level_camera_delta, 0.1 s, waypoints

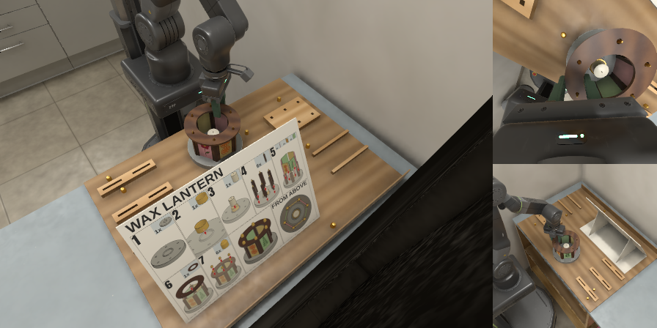R -74 632 627, 0 100 -1, -26 -1 -97, 35. Base. Camera 760, 1 83 56, 100 -1 0

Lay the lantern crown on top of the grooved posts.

R500500500500500500513 B500500500
